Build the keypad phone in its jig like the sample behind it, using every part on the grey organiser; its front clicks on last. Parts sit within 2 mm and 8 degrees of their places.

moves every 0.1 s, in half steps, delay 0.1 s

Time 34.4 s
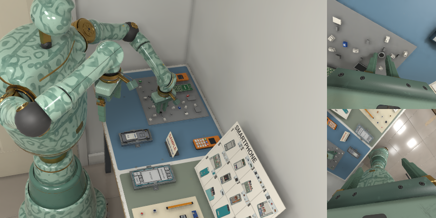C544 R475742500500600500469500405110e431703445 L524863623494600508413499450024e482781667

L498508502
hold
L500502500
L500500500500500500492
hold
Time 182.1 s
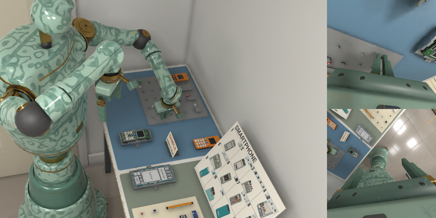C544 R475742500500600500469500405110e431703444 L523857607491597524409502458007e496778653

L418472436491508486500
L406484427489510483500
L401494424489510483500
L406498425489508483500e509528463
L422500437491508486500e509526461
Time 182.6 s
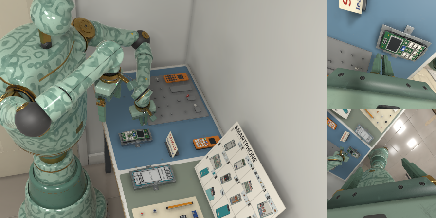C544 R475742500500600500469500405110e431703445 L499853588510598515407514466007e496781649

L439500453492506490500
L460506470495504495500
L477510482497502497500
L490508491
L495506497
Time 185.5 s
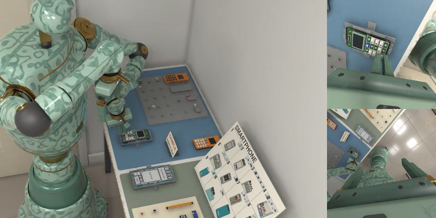C544 R475742500500600500469500405110e431703444 L481859581516598511407519469007e493791643

hold
L498500500499502504500
L498500500496504509500
L498500500494504515500
L500500502496504519500
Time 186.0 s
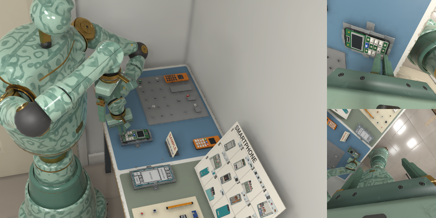C544 R475742500500600500469500405110e431703444 L481859581510599508405512470007e493789645

L500500502496504516500
L500500502496502509500
L497500503
hold
hold
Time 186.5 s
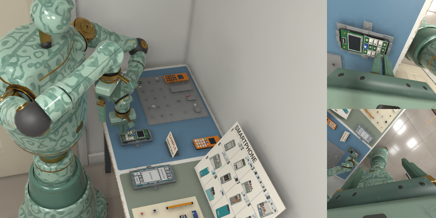C544 R475742500500600500469500405110e431703444 L481859581502600505404503472007e493788648

L500500500502500500505
hold
hold
hold
hold
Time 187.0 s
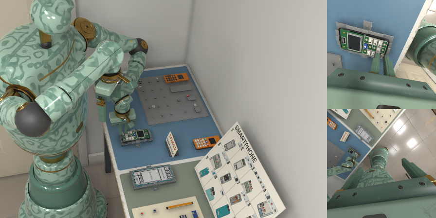C544 R475742500500600500469500405110e431703444 L481859581501600506404503472012e493788647

hold
L500492500
L502486502
L508478512500494500500
L517472526502484500500
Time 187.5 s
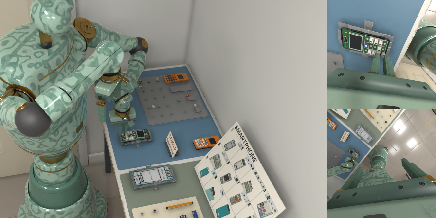C544 R475742500500600500469500405110e431703444 L482856583501600506405503468012e493786649

L532478546505472503500
L546490568509460506510
L558496585508450508500
L564498595510442510500
L567498600510440510500
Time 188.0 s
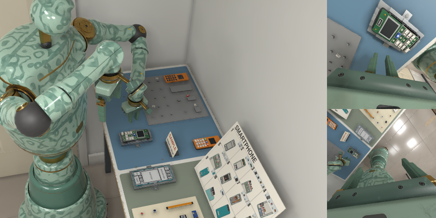C544 R475742500500600500469500405110e431703444 L497853605489599512429501430022e489775663

L567498600508440510500
L566498595506440512500
L565500591506442512500
L554510578504452509500
L540516558503464507500
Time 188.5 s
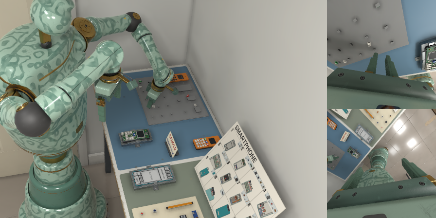C544 R475742500500600500469500405110e431703444 L514855629473596507473499404022e484768670

L526516539501478504500
L514514520502488502500
L506510510502494500500
L503506505500498500500
hold
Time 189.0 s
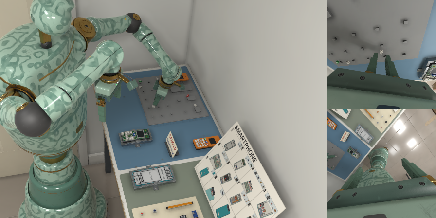C544 R475742500500600500469500405110e431703444 L517858633471595504482499402022e484769670

hold
hold
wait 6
L498508500500500500490
L494518501
L491522502
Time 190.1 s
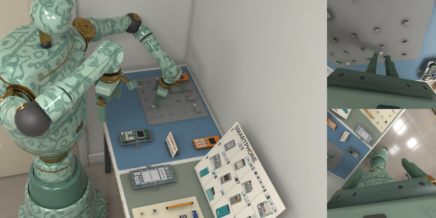C544 R475742500500600500469500405110e431703444 L517860633471596504482499402012e484770669

L491520502
L494516501
L496512501
L498508500
L498504500
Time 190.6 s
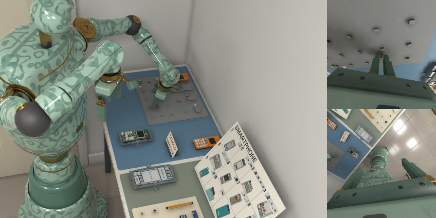C544 R475742500500600500469500405110e431703444 L515864633471595504482499402012e484772669

hold
hold
L500498500500500500495
hold
hold
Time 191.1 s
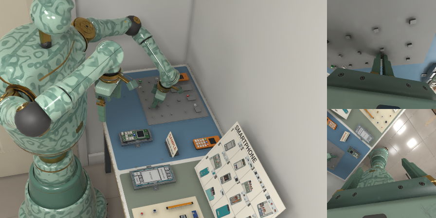C544 R475742500500600500469500405110e431703444 L515864633471595504482499402007e484772669

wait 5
L498494500
L498486498
L494476488500506498500
L489470477503512497500
L479464458503522495500
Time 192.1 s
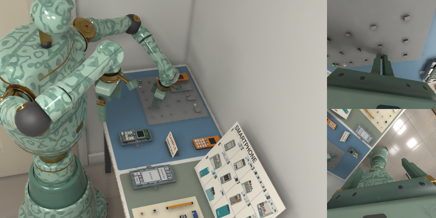C544 R475742500500600500469500405110e431703444 L514858629473596507475501403007e484770670

L471462438502532492500
L463472422503540488500
L457484410503546486500
L456492404503550486500
L456498404501550488500e539528445
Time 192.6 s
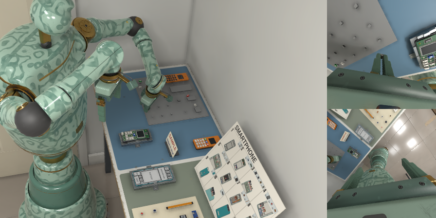C544 R475742500500600500469500405110e431703444 L503853606491598518438508422007e489773663

L456500404499548487500
L456500404497548487500
L455500401495548487500
L456498404495546487500
L465498420496540491500
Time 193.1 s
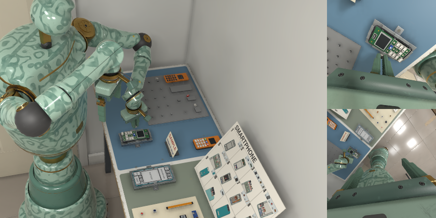C544 R475742500500600500469500405110e431703445 L492853582510598515413516453007e498783643

L473500440495530493500
L482504461497520495500
L488508479498510498500
L494508490498504500500
L497506497498502500500
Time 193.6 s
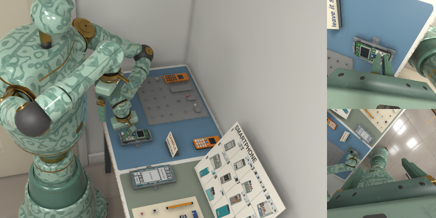C544 R475742500500600500469500405110e431703445 L487855572516598511407519468007e499787634

hold
L500500500
hold
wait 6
L489502502
L481504504
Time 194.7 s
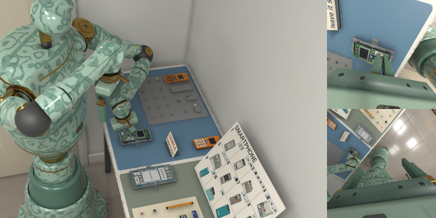C544 R475742500500600500469500405110e431703445 L487855572516598510407519468007e499788634

L480506506
L485508505
L491506502
L496504501
L498506502
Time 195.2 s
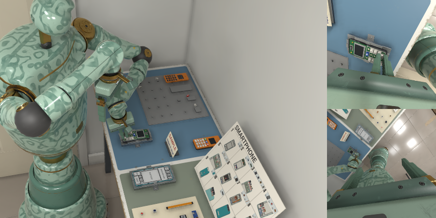C544 R475742500500600500469500405110e431703445 L483857573516598510407519468007e498789634

L498510500
L500508500
L500506500
hold
hold
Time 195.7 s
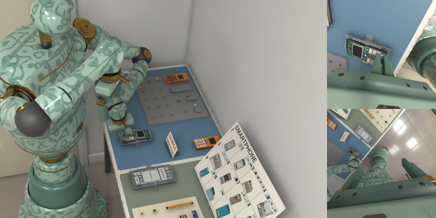C544 R475742500500600500469500405110e431703445 L483859573516598510407519469007e497790634

L498500500
hold
L498500500499502504500
L498500500498502510500
L498500502496504516500
L500500502496506519500
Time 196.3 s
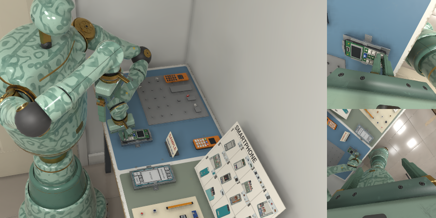C544 R475742500500600500469500405110e431703445 L483859573509599509405512470007e497790636

L500500502494504515500
L498500502496502507500
L498500502499500504500
L498500502
hold
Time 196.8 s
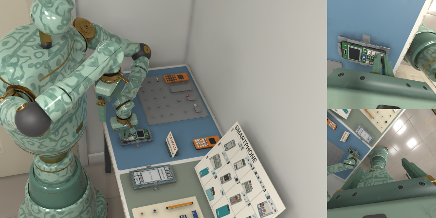C544 R475742500500600500469500405110e431703445 L483859573501600506404503472007e497788639

L498498502500500500505
hold
L500500500
hold
hold
hold
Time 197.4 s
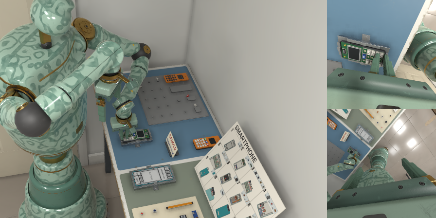C544 R475742500500600500469500405110e431703445 L483859573501600506404503472012e497788639

L500494500
L500492500
L498492502
L493494503498502500500
L484496507498502502500
L475498511498502502500
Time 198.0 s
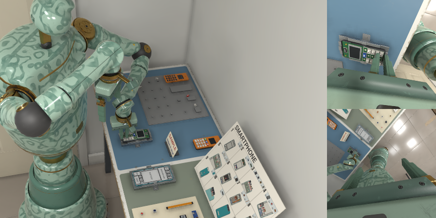C544 R475742500500600500469500405110e431703445 L481858574501600505404502472012e497788640

L470500516496502501500
L467500517493502503500
L476502517495502503500
L484504515496502501500
L493506511
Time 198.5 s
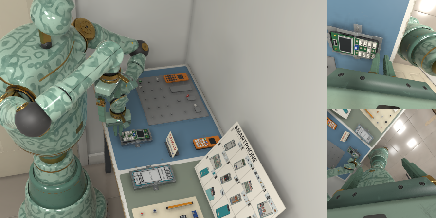C544 R475742500500600500469500405110e431703445 L475858578500600500403500474012e493788646

L497508505
L499508504
L500506502
L500504500
L500502500
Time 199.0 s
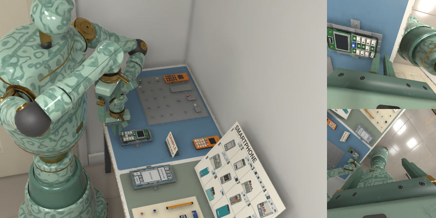C544 R475742500500600500469500405110e431703445 L474860579500600500403500474012e492789647

L502500500
L504500501
L504500501
L504498501
L504498501
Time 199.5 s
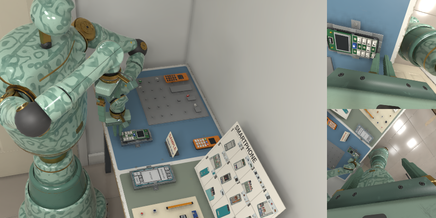C544 R475742500500600500469500405110e431703445 L475860579500600500403500474012e492789648

L504500501
L503500503
L503498503
L504498501
hold
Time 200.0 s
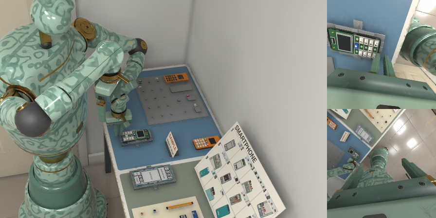C544 R475742500500600500469500405110e431703445 L476860580500600500403500474012e492788648

L502500500
hold
L498500500
L496498499
L494496499
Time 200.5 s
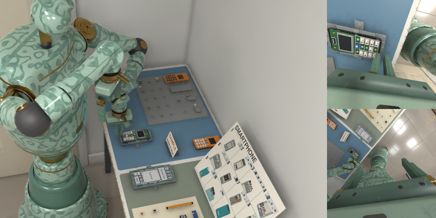C544 R475742500500600500469500405110e431703445 L476860580500600500403500474012e492788648

L496494499
L498492500
L498492500
hold
hold
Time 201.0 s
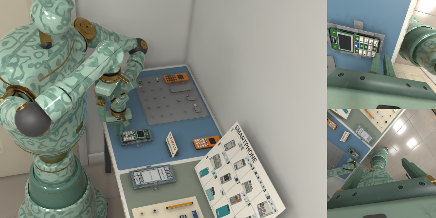C544 R475742500500600500469500405110e431703445 L476859579500600500403500474012e493788648

hold
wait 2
L500492500
L502484502
L509476516502498502500
L517474533502496502500
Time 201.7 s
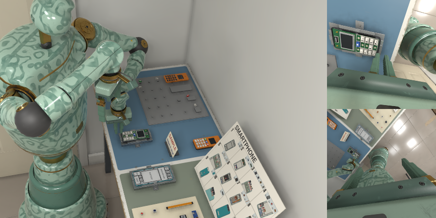C544 R475742500500600500469500405110e431703445 L476856581499600500403499474012e493786650

L531482561504490501500
L543494588508486502510
L553500609507482504500
L558500622509480504500
L555500628510480502500
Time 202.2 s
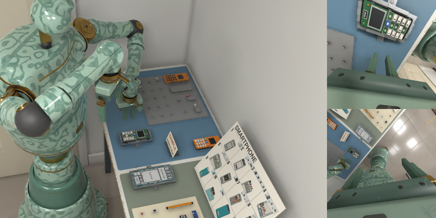C544 R475742500500600500469500405110e431703444 L489853606496600506408498460022e484772669

L549498626510480502500
L539498624509480504500
L532498620509478504500
L523500616509478506500
L515500614509480506500
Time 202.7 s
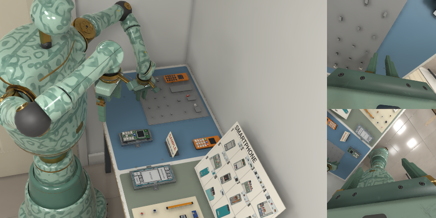C544 R475742500500600500469500405110e431703444 L500853640490599512418499443022e470759682

L505498610509480506500
L498498606509480506500
L493498603509480506500
L488500598509480506500
L487508581507484506500
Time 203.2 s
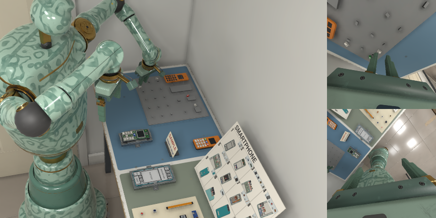C544 R475742500500600500469500405110e431703444 L499854671480596517432499427022e462752686

L490514561505488503500
L493516541503492503500
L495512521502496500500
L496508509502498500500
L497506505
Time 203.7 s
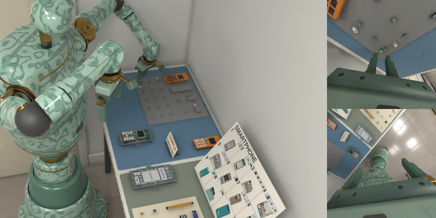C544 R475742500500600500469500405110e431703445 L497857680477596518437499423022e462752686

hold
hold
hold
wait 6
L498508502500498500490
L495518503500496500500
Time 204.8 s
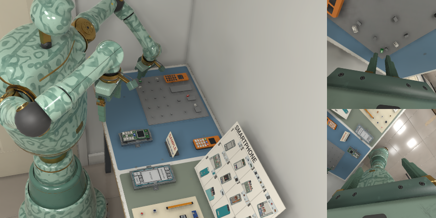C544 R475742500500600500469500405110e431703445 L497859680477596518437499422012e463753686

L495522505500494500500
L497520505
L495516503
L496512501
L498508502
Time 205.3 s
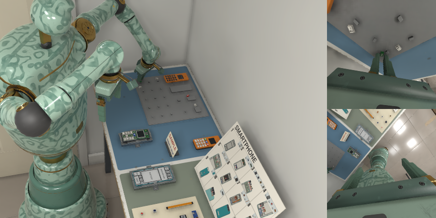C544 R475742500500600500469500405110e431703445 L496863681476596517439499421012e464756685

L498504502
hold
hold
L500500500500498500495
hold
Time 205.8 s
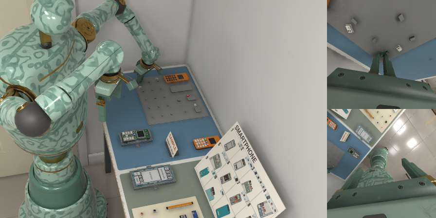C544 R475742500500600500469500405110e431703445 L496864681476596517440499420007e465756685

hold
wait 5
L500492500
L500484498
L499476485498504500500
L497470467496508499500
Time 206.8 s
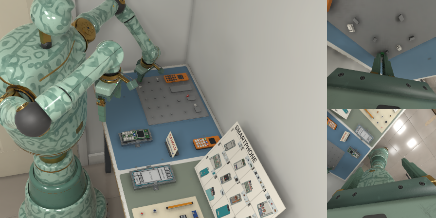C544 R475742500500600500469500405110e431703445 L496861680477596517439499421007e463754685

L497464440494512499500
L499462416492518498500
L498472391488522497500
L498486376486524499500
L497496370486526499500
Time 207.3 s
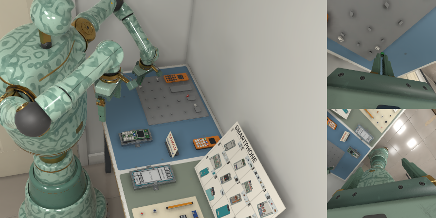C544 R475742500500600500469500405110e431703445 L495853658481597513427495432007e464754685

L497500370488528499500
L497500370487528501500e555540467
L496500368485526501500e561540459
L497500370485526501500
L495500370487528503500
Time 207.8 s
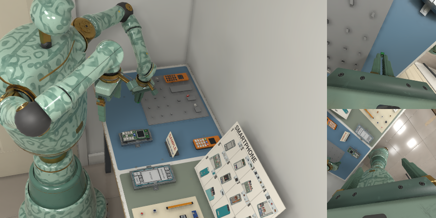C544 R475742500500600500469500405110e431703445 L494853622484598506412488454007e479766675

L495498372487526503500
L494500375487524503500
L495500398489522504500
L496500421491516502500
L497504450494510501500
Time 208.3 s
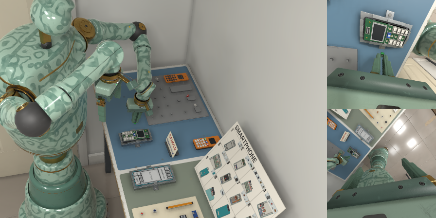C544 R475742500500600500469500405110e431703445 L493853590481598499404481478007e493777657

L498508471496506501500
L499508485
L499506496500502500500
hold
L500500500
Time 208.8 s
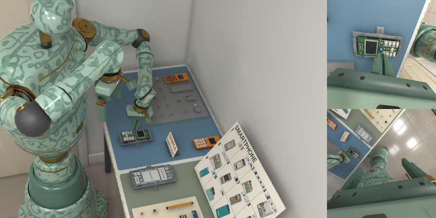C544 R475742500500600500469500405110e431703445 L493855584480598498404480482007e495779653

hold
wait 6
L497506505
L495514511
L498516510
L499512506
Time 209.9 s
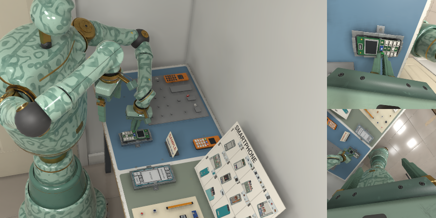C544 R475742500500600500469500405110e431703444 L493858585480598498404480482007e494780654

L500508502500502500500
L500506502
hold
L498502500
L500500500
